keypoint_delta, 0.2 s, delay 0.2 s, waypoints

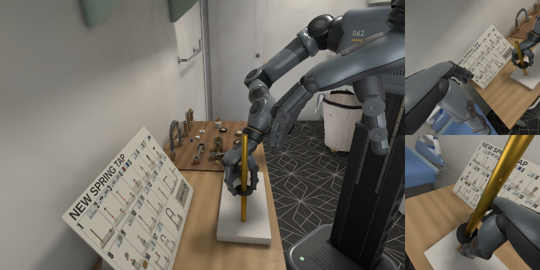R 83 426 549, 9 95 -31, -96 1 -26, 29, tips 18 12 124, 26 71 124, 6 45 64, -14 43 57. L 156 149 287, -1 100 -1, 92 1 -40, 96, tips 17 13 122, 29 -106 123, 6 -107 125, -18 -107 121. Base. Camera 570, -3 42 91, 100 6 0

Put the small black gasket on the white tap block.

R499544500486501496514500504t502514499i499488497m500500500r500500500 L501500500499500501499500500 B501500500
